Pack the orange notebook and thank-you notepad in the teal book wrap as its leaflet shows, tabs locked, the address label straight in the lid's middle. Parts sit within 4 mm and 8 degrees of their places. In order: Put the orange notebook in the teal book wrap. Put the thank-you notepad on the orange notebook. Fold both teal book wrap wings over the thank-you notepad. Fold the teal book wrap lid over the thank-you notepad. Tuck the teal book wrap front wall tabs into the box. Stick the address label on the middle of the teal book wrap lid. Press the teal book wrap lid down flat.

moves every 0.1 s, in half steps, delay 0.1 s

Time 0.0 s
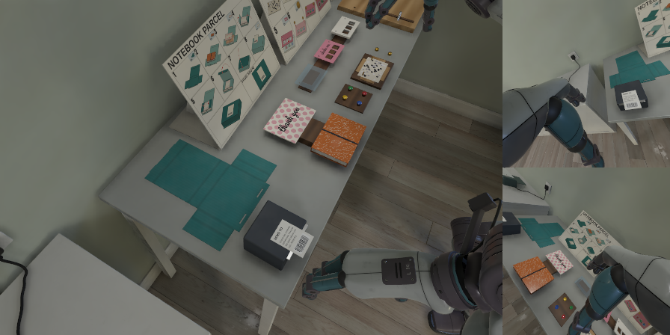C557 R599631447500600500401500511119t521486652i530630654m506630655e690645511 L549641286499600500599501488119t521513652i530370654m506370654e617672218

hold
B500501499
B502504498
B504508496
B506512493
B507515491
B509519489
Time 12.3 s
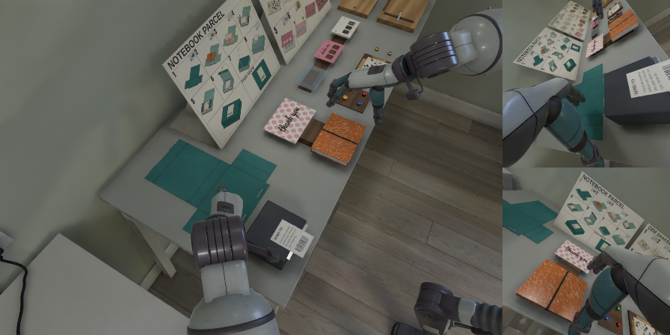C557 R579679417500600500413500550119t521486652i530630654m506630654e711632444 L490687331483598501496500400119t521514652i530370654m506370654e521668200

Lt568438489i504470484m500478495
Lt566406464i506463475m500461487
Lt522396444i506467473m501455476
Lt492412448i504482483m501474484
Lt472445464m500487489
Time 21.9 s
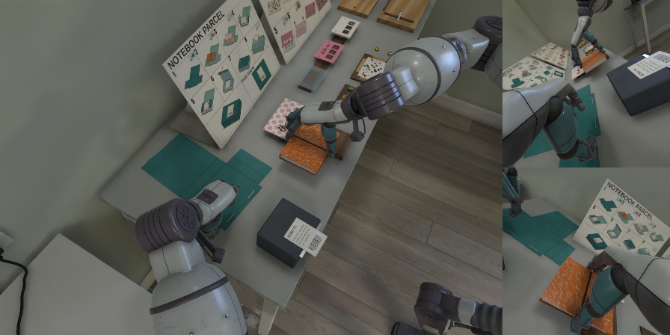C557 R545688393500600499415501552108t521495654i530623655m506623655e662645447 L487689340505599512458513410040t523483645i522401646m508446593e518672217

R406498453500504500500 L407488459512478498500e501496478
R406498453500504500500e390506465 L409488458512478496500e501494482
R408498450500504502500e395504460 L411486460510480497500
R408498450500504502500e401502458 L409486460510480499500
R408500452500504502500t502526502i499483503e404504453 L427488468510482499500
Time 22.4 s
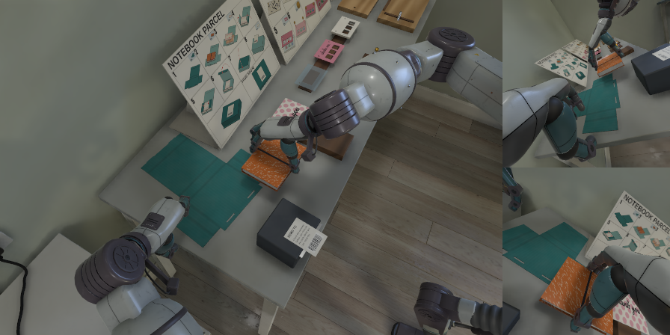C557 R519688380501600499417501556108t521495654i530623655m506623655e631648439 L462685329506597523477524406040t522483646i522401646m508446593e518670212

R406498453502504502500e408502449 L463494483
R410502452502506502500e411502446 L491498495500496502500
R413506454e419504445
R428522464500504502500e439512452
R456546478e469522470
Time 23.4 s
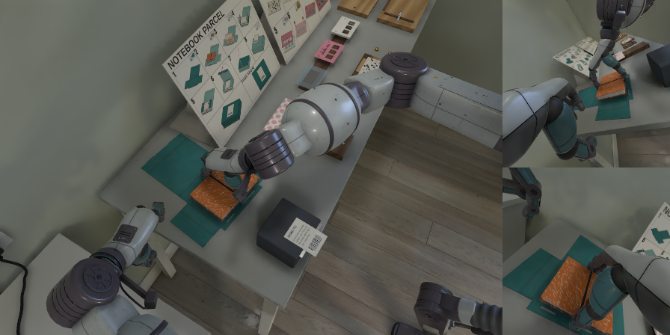C557 R488698365500600500420500560107t522496654i530624655m506623655e602653420 L452683326504596528485528405040t522483646i522401646m508446593e518669211

R495510497502498502500t500525502
R493518495505498503500
R493518495
R497514496t500519503i500487503m500494501
Rt500506501i500496501m500498500
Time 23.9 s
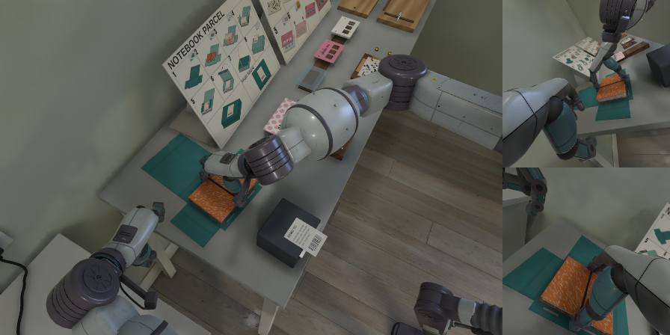C557 R487700364499600502420498560107t522496654i530624655m506623655e601654419 L452684325504596528485528405040t522483646i522401646m508446593e518669211

R500502500t500499500i500499500m500501500
Ri499500500
Ri500501500m500501500
Rt500501500i500501500m500501500
Rt500499500i500502500m500503500
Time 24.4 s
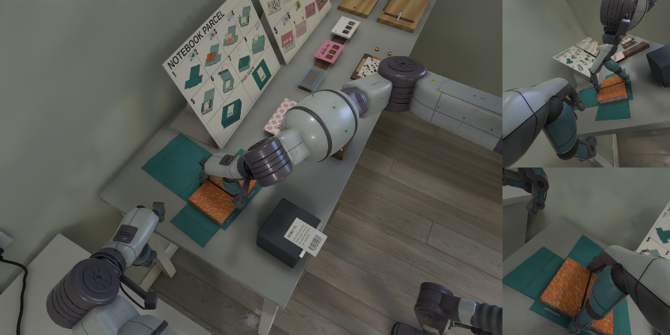C557 R487701364499600502420498560112t522493654i529626655m506625655e601655419 L452683325504596528485528405040t522483646i522401646m508446593e518669211

Rt501498500
hold
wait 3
R505458503502498500500t500499500m500501500
R510422513502492500500e509456519
R525430531500482500500t500498500e536458539
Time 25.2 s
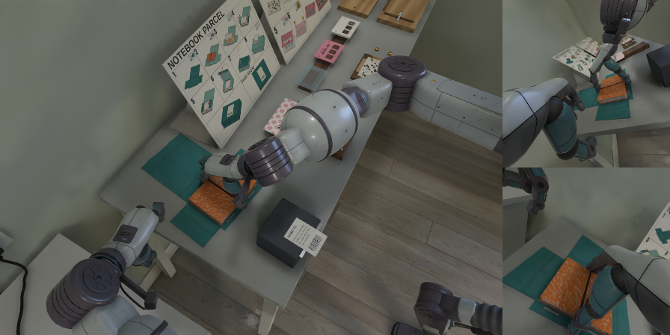C557 R487699364499600502419498559116t522491653i530627655m506628655e601654419 L452684326504596528485528405040t522483646i522401646m508446593e518669211

R539464547498472498500t499497499i500502499m500501499e564480553
R543486559498466498500i500503499m500502499e581494557
R543496561498464500500e585496555
R545500558498464500500t500499500e586496550
R547498558498464498500t500499500
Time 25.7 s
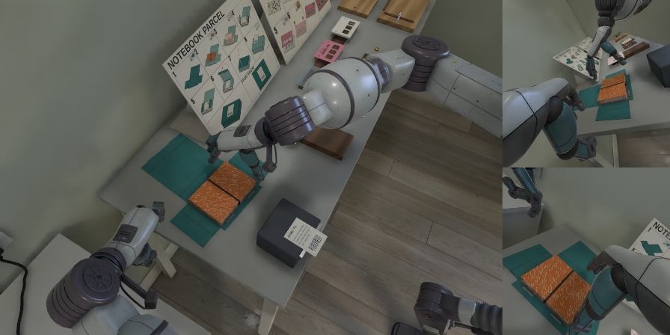C557 R497688376498600502407498537119t521487652i530628654m506630655e617648432 L452683326504596528485528405040t522483646i522401646m508446593e518669211

R545496558498464498500
R545500558498464498500
R545500558498464498500
R545498558498464500500e572488526
R545498558498466500500
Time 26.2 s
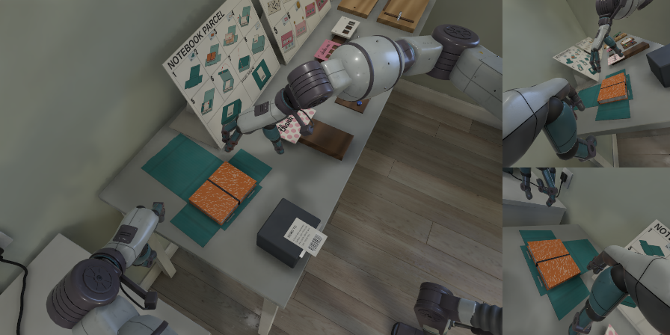C557 R509688391499600501400499504119t521486652i530629654m506630654e638647442 L452683325504596528485528405040t522483646i522401646m508446593e518669211

R545498558500466498500
R545500558500464498500
R545498558498464498500
R545498558498466498500
R545500558498466498500e537494507
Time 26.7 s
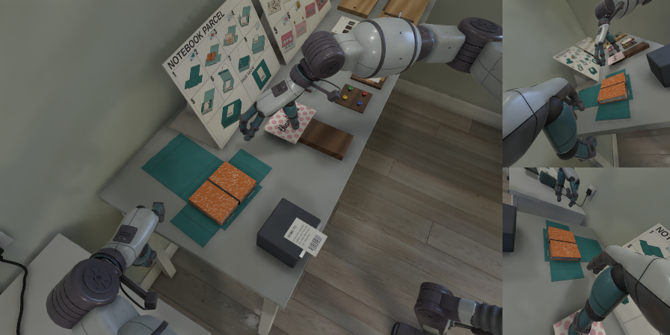C557 R521687406499600501404499471119t521486652i530629654m506630654e655645446 L452683325504596528485528405040t522483646i522401646m508446593e518669211

R545500558498464498500
R545498558500464498500
R545500558499464496500
R540500555499468496500
R525500533498480498500
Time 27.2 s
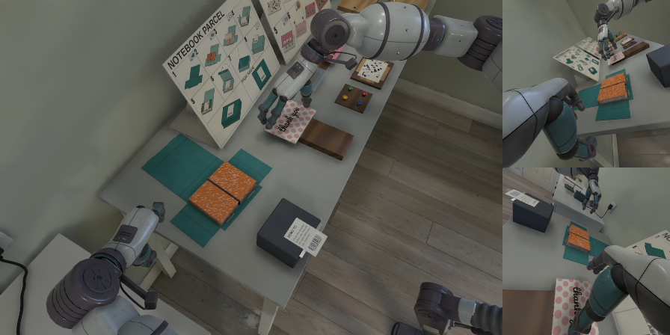C557 R532686420499600500417499444119t521486652i530629654m506630654e664645448 L452683325504596528485528405040t522483646i522401646m508446593e518669211

R508500511
hold
R500502500502500498500
hold
Ri500501500
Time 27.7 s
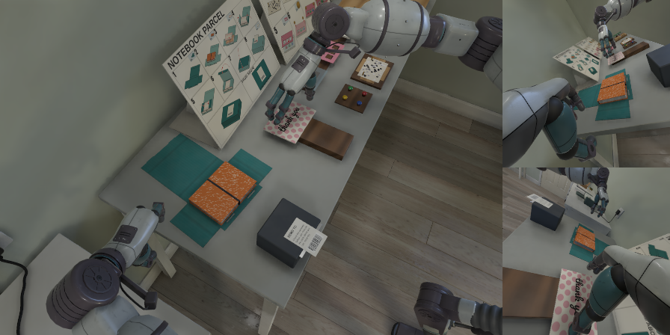C557 R536686426499600500425499434119t521486652i530629654m506630654e665645448 L452683325504596528485528405040t522483646i522401646m508446593e518669211

Rt500496499i500506498m500502499
Rt500486494i500512494m500511494
Rt500478487i500523484m500520487
Rt499477483i500524482m500521484
Rt504483485i500518483m500518484
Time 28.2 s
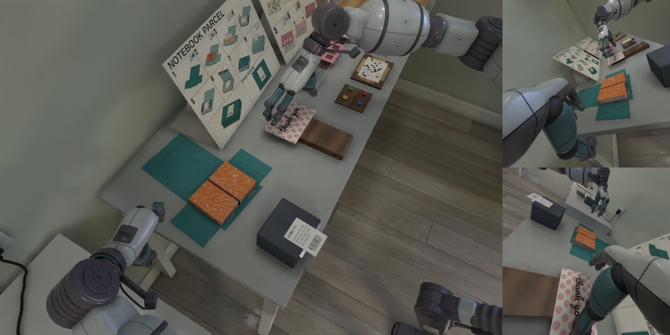C557 R536686426500600500425500434119t521468642i529647644m506646645e665645448 L452683325504596528485528405040t522483646i522401646m508446593e518669211

Rt501491491i500509490m500510491
Rt499497496m500506495
hold
R500502500500498500500t499502501i500497503m500498502
R502510500500486500500t500505503i500495505m500495505
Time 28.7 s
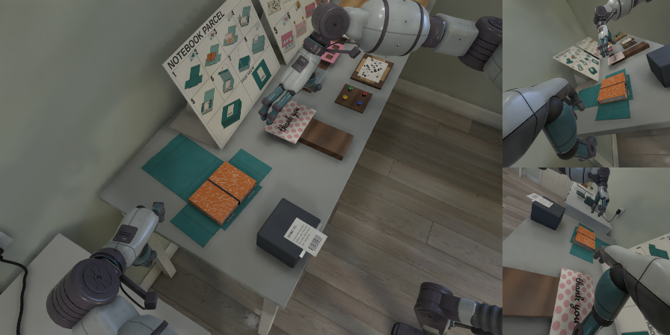C557 R536686426500600500425500434119t521456631i530660631m505660632e665645448 L452683325504596528485528405040t522483646i522401646m508446593e518669211

R502520500500472500500i500494505m500494505e479506497
R502526500500466498500t500504504i500494505m500495505e473508496
R502528500500466498500t500504506m500496504e471512494
R502536498500470500500e475516493
R502544498500478500500t500502501i500498502m500498501e481516495
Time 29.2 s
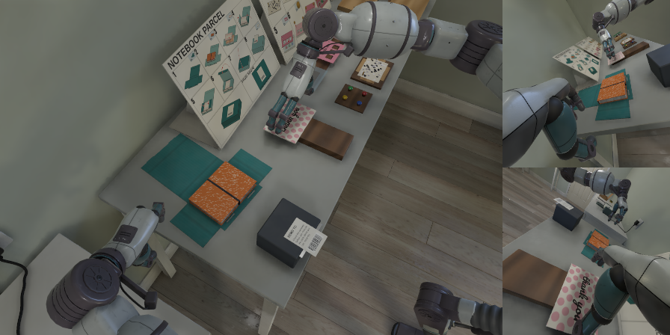C557 R537692426500600500444500417119t521463638i529651638m505652640e660647447 L452683325504596528485528405040t522483646i522401646m508446593e518669211

R502548500500488498500t500499499i500500501
R500544500t500501500
R500530500
Rm500501500
Rt500500501
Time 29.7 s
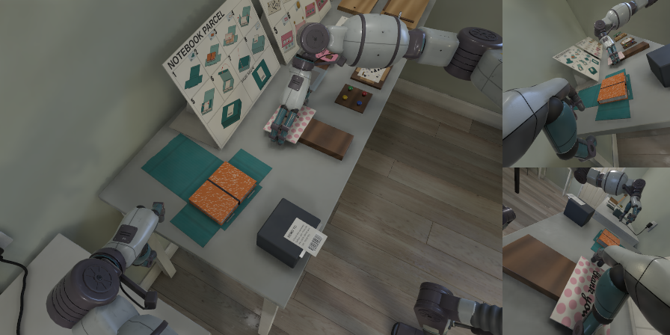C557 R537703426500600499451500413119t522464638i529651639m505651640e657652446 L452683326504596528485528405040t522483646i522401646m508446593e518669211

Ri500496503m500498502
Rt500504502i500493505m500494504
Rt500508504i501490507m500491506
Rt500510506i501494504m500490507
Rt500505504i500497502m500495503
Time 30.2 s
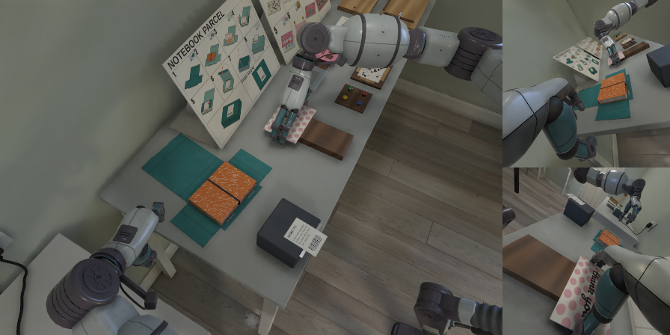C557 R537702426500600500451500413119t522469642i530644645m506644646e657652446 L452683325504596528485528405040t522483646i522401646m508446593e518669211

Rt500494496m500501499
Rt500498498i500494502m500500499
Rt500506502i500491503m500497500
Rt500511505i500490503m500495501
hold
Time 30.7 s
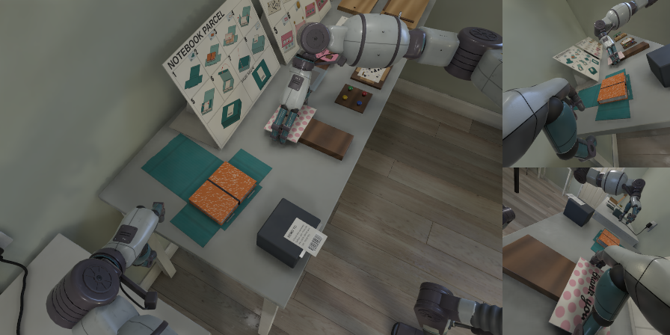C557 R537702426500600499451500413119t522470642i530640647m506641647e657652446 L452683325504596528485528405040t522483646i522401646m508446593e518669211

Rt500511505i499487506m500494503
Rt500510504
hold
R500498500t499509503
R498476500
R495450495
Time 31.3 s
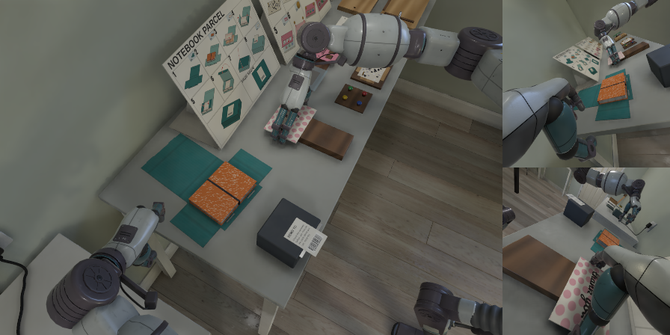C557 R537702426500600499451499413119t523473644i530642647m505640648e658651446 L452683325504596528485528405040t522483646i522401646m508446593e518669211

R480444475t498507502i500485505
R463458453500502500500e465486495
R446478433500504500500e452492491
R438492422500504500500e441500486
R438500418500504500500e437506483
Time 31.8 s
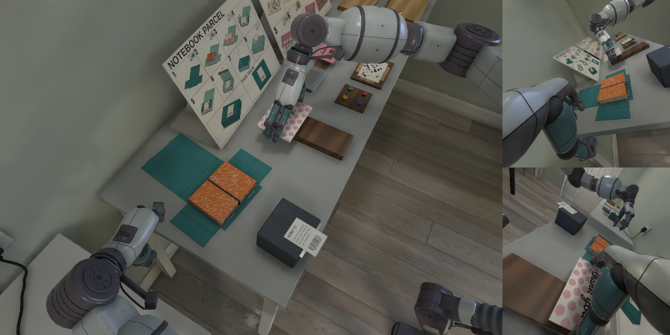C557 R530691417500600499449500414119t523473644i530641647m505640648e650648445 L452683325504596528485528405040t522483646i522401646m508446593e518669211

R438500418500506502500e437506481
R438500418500506502500e438504479
R436500418500504502500t497506502m501493502e434502475
R436500418500504502500e434502473
R436500418500504502500e433502469
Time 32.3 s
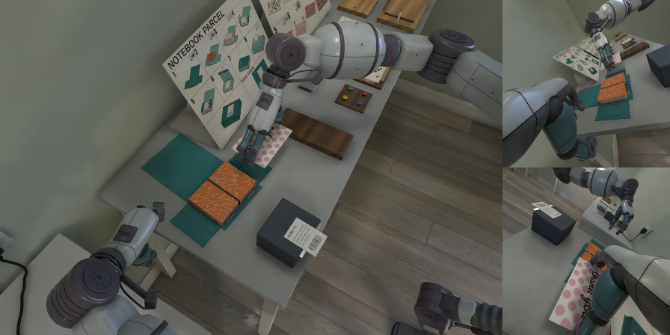C557 R513691395501600500446500416119t522473644i530641647m506640648e633649439 L452683326504596528485528405040t522483646i522401646m508446593e518669211

R436498418500504502500e435502467
R438498418500506502500e434498465
R438502420e434500461
R441504424500504502500t499505501i499484505e436502459
R453526440e455512466
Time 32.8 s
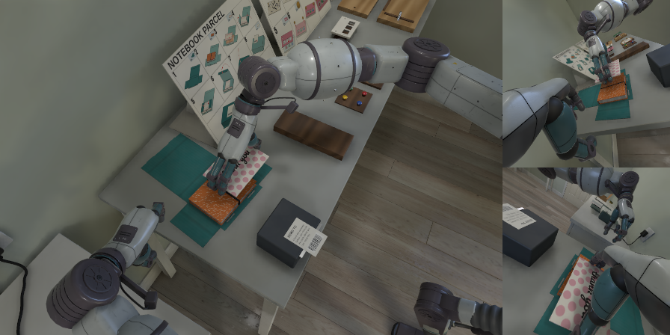C557 R495691373501600500442500418119t521473644i531641647m506640649e614649430 L452683325504596528485528405040t522483646i522401646m508446593e518669211

R468542460500502502500e472520476
R485534482498502502500e486516488
hold
hold
R502498500
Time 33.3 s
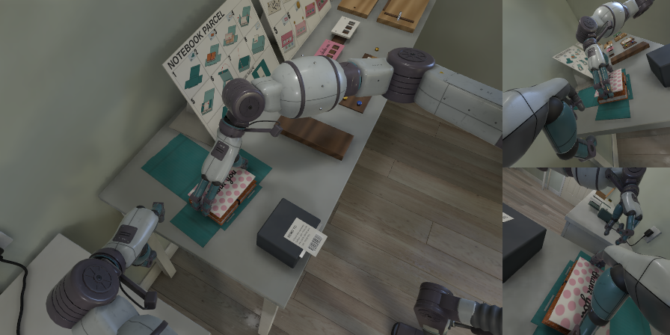C557 R488698363500600500441500420119t523473644i530641647m506640649e606652424 L452684326504596528485528405040t522483646i522401646m508446593e518669211

hold
R500506498498502500500
R500510498498504502500
R502512498498502502500t497504501i499484506
R500508500t500504502i499488505m500495501
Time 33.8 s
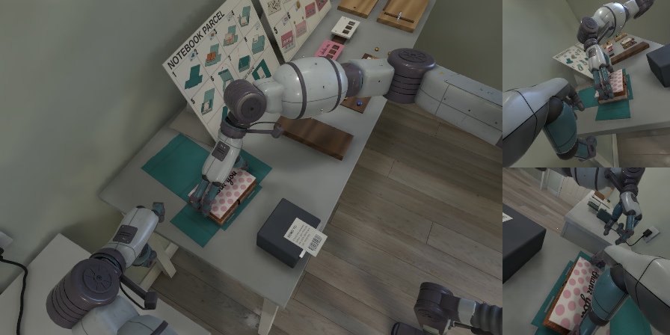C557 R488699363499600499439499420119t523473644i530641647m506640649e607653424 L452683325504596528485528405040t522483646i522401646m508446593e518669211

R500506500t499501501i500496502m500498501
R500502500t500500499i500500499m500501500
Rt499500499i500501499m500501499
Rt500500499m500501499
Rt497499499i500500499m500500499
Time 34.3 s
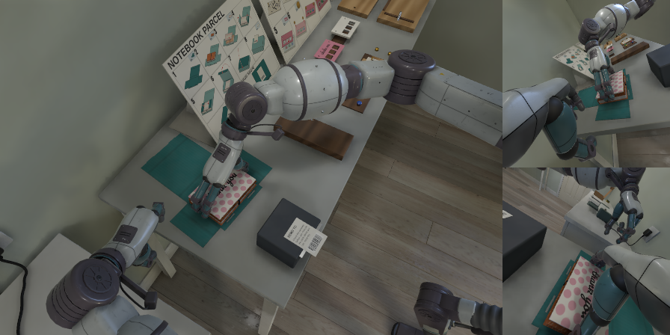C557 R488700362499600498440498420119t523472644i531644646m506642648e607654424 L452683325504596528485528405040t522483646i522401646m508446593e518669211

Rt497497498i500502498m500502497
Rt498496498i500503498m500503497
Rt502497498
Rt502501500m500502499
Ri499500499
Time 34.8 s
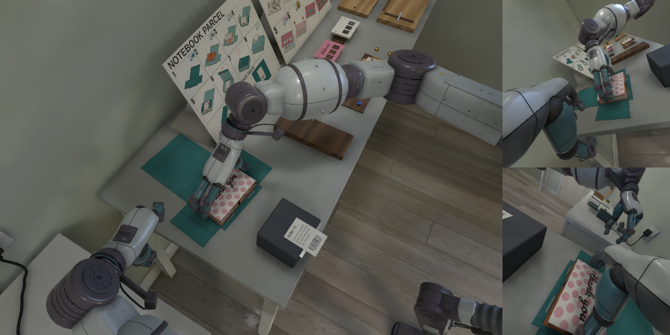C557 R488700362499600498440498420119t522470642i531647643m506645645e607654424 L452683325504596528485528405040t522483646i522401646m508446593e518669211

Ri499499500
R500496500
R500480500
R500462500
R500452500
R500454500
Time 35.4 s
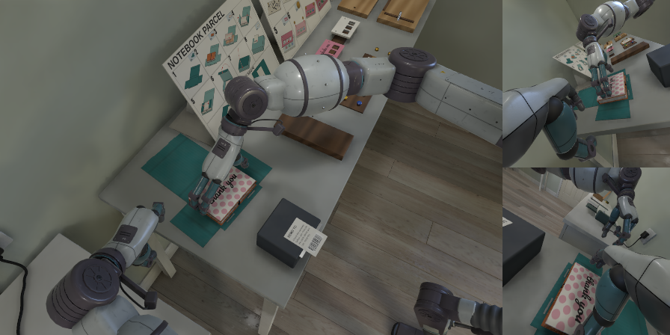C557 R488694362498600498440498420119t522470642i530646643m506646644e607652425 L452683325504596528485528405040t522483646i522401646m508446593e518669211

R500470500
hold
hold
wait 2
Rt500501502i499498502m500491502
Rt502505505i496493506m499460501
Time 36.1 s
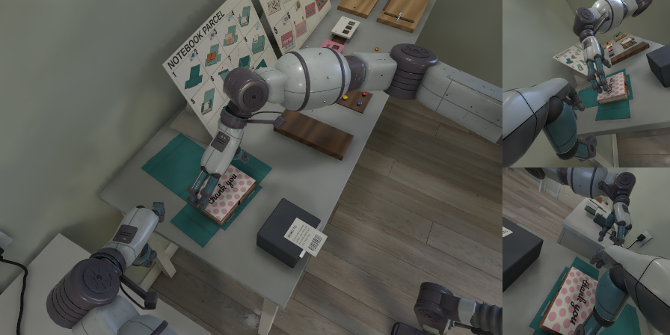C557 R488689363499600498439498420119t521470642i530646643m506646644e606650425 L452683325504596528485528405040t522483646i522401646m508446593e518669211

Rt501511508i494485509m501423477
Rt500515508i494485507m502426452
Rt500511505i496490504m502457453
Rt499506502i498497501
Rm501497491
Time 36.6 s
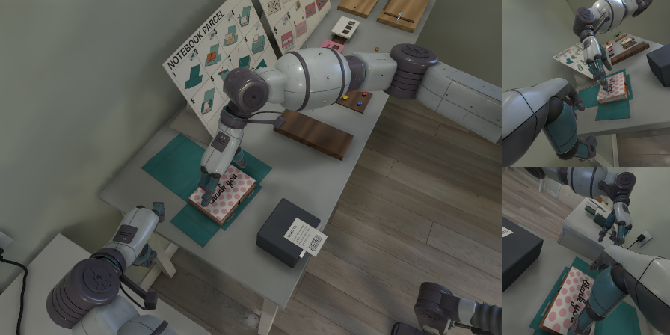C557 R488689363499600498439498420089t522484651i522630653m508557603e606650425 L452683325504596528485528405040t522483646i522401646m508446593e518669211

Rm500499496
R500500502t500506502i500498501 L500502502
R508502511496500503500t500510502i500495502m500500499 L505506505502502500500
R515506522493500505500t500512501i500492502e531510520 L509510509504504499500
R520508529491500507500t499511500i499490501 L514512512506506499500
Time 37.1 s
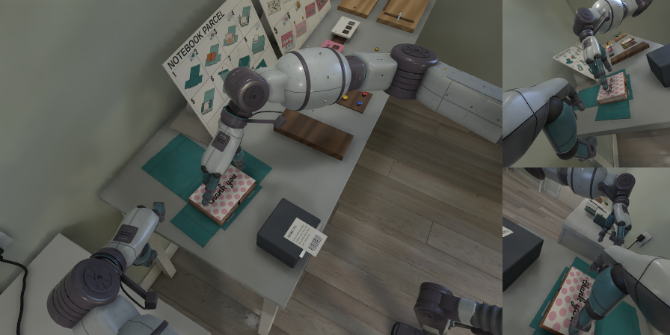C557 R488689363498600497440497420079t522492653i522627654m508554593e608650425 L452684326504596528484528405040t522483646i522401646m508446593e518670211

R520506529489500508500t499509500i499492500 L514512512506506499500
R520506529489500508500t500509500i500493499 L512512510504506497500
R520506527489498508500t500510499i500493499 L512512512504506497500
R518506528491498505500t500509495i500491499 L512512512506506499500
R518508528491500505500t501508492i500490495 L512512510506504499500
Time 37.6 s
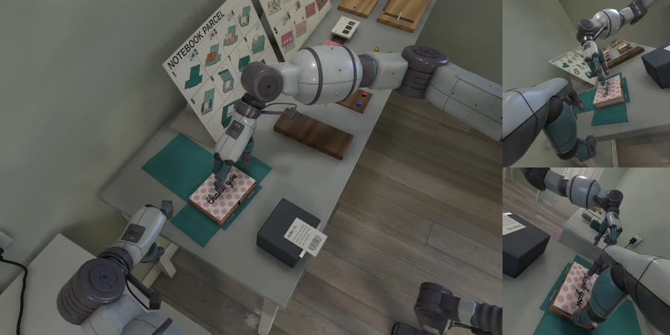C557 R493691370491599488441485421054t521509653i521611655m508554593e618656431 L456687329507594532480533408040t522483646i522401646m508446593e519673213

R520508527491500507500t500503496i500494498 L512512510504504497500
R520508527489500508500i501496494e538516515 L512512512504506497500
R520508527489500508500t500501498i500498498 L512512512506506499500
R518506528491500507500t500505497i500497501m500500499 L512512510506506499500
R520508527491500505500t500501498i500500498m500500501 L512514510504506497500
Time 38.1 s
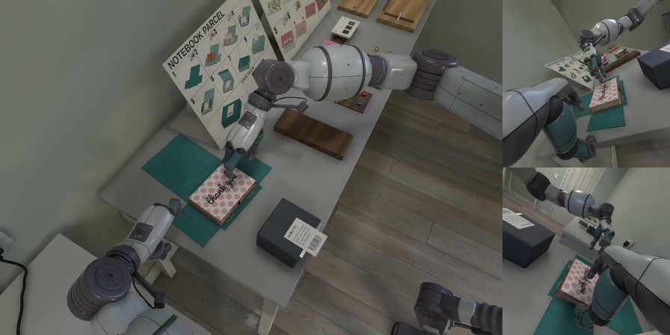C557 R498693378484597479442474423041t522516647i522600649m508554593e628660435 L459690332510593536476538411040t522483646i522401646m508446593e521677215

R520508527491500505500t500499499 L512512512504504497500
R518508528489500508500 L512512512506504499500
R518506528489498508500 L512512510506506499500
R520508529491498507500m500500499 L512512510504506499500
R520508527491500507500 L512512512504506497500
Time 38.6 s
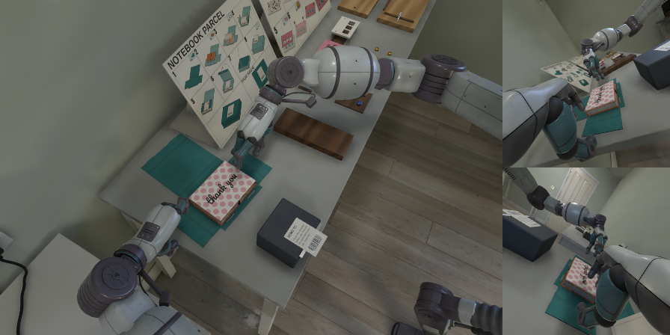C557 R503694385478593470444463425039t522517645i522599647m508554594e637666437 L463693335513591540472542414040t522483646i522401646m508446593e522680217

R518508528491500505500e531512506 L512512512506506497500
R518508526491500505500 L512512510
R510506515 L507508505502502500500
L502502502
R500498500
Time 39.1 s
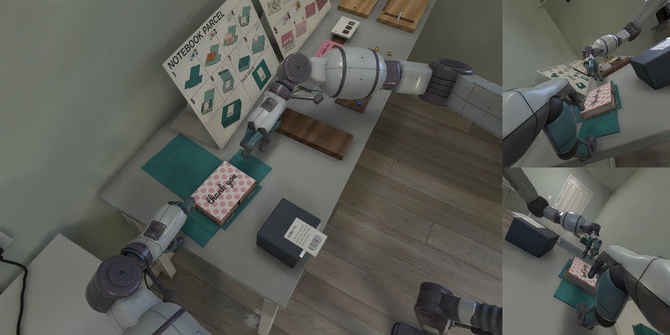C557 R508696391473589464447455429040t522517645i522600647m508554593e645670438 L466696338516589542469545416040t522483646i522401646m508446593e523683219

R500500500500500500500
R500502500 L500502502
R500514498 L499508504
R499526496 L497514507500502500500
R499528496 L499518506
